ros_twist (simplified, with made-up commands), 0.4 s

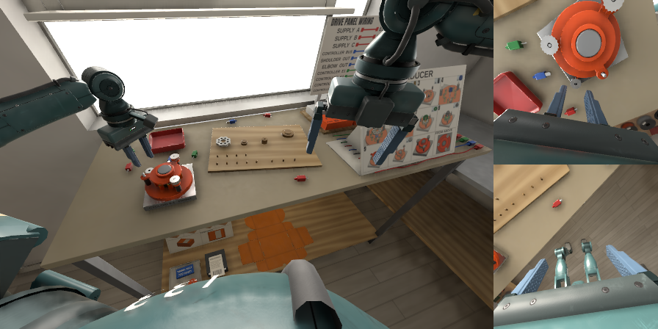R 408 -86 219, 0 0 -100, 0 -100 0, 110. L 412 418 85, 1 0 -100, -97 22 -1, 34. Base. Camera 109 22 429, 71 19 -68, 26 -97 0

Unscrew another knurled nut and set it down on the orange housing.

right_twist: {linear: {x: 0.000, y: 0.000, z: 0.000}, angular: {x: 0.00, y: 0.00, z: 0.00}}
right_gripper: {position: 0.110}
left_twist: {linear: {x: 0.011, y: -0.022, z: 0.076}, angular: {x: -0.01, y: 0.02, z: -1.03}}
left_gripper: {position: 0.034}
cmd_vel: {linear: {x: 0.000, y: 0.000}, angular: {z: 0.000}}
